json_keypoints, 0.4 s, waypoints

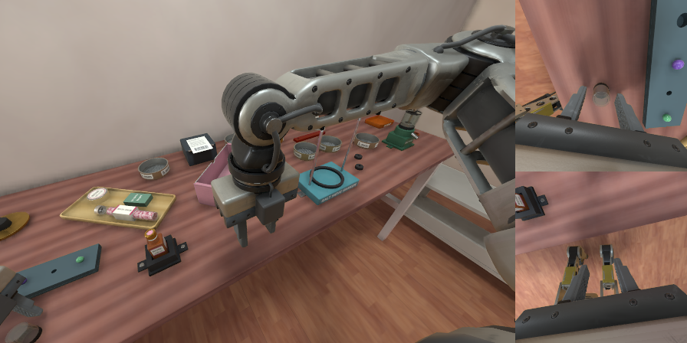R 300 -90 173, 0 0 -100, 18 -98 0, 43. L 337 334 33, 0 0 -100, 98 -21 0, 50. Base. Camera 121 -29 449, 74 -26 -62, -33 -94 0
{"right": {"points": [300.4, -90.1, 292.8, 294.3, -58.6, 172.9, 305.6, -121.0, 172.7]}, "left": {"points": [337.4, 333.8, 152.6, 371.1, 326.3, 32.5, 302.7, 340.9, 32.8]}, "base": [0.0, 0.0, 0.000]}

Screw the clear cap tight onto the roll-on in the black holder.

{"right": {"points": [300.0, -89.3, 292.5, 294.9, -59.0, 172.4, 305.5, -120.6, 172.7]}, "left": {"points": [337.2, 333.9, 145.6, 371.1, 326.4, 25.5, 302.7, 340.9, 25.7]}, "base": [-0.1, -0.1, 0.000]}
